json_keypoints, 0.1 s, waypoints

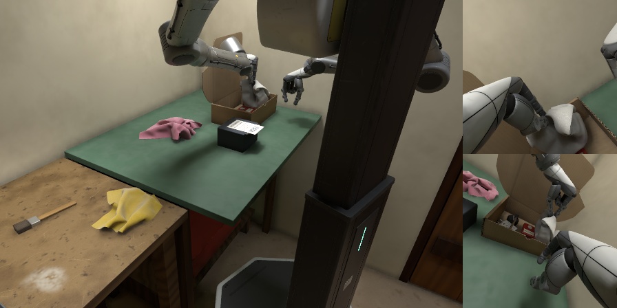R 353 -362 912, 0 0 -100, 100 0 0, 17, tips 15 28 134, 17 74 136, 7 47 80, -11 43 71. L 550 -336 959, 13 -34 -93, -32 87 -37, 0, tips 16 -37 134, 19 -53 135, 7 -48 68, -11 -47 60. Base. Camera -366 652 1350, 63 -60 -50, -68 -73 3
{"right": {"points": [353.6, -362.0, 1031.8, 335.0, -361.5, 911.8, 371.8, -361.6, 911.7], "thumb": [14.8, 27.6, 134.4], "index": [16.6, 73.8, 135.8], "middle": [7.2, 47.2, 79.5], "ring": [-10.9, 43.3, 71.5]}, "left": {"points": [534.9, -294.3, 1070.5, 547.0, -326.8, 955.2, 553.3, -344.3, 962.6], "thumb": [16.3, -37.1, 134.4], "index": [18.9, -53.0, 135.0], "middle": [6.6, -48.2, 67.9], "ring": [-11.1, -47.1, 60.4]}, "base": [0.0, 0.0, 0.000]}

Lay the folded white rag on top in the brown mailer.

{"right": {"points": [354.5, -362.0, 1032.7, 335.7, -361.2, 912.8, 372.2, -360.9, 912.6], "thumb": [14.2, 26.9, 134.0], "index": [16.5, 73.5, 135.8], "middle": [7.1, 47.3, 79.7], "ring": [-10.9, 43.0, 71.0]}, "left": {"points": [530.0, -280.9, 1056.6, 541.3, -312.8, 941.1, 547.7, -330.4, 948.3], "thumb": [19.3, -66.1, 122.4], "index": [23.7, -25.2, 120.3], "middle": [6.6, -47.2, 69.2], "ring": [-11.0, -46.4, 60.3]}}
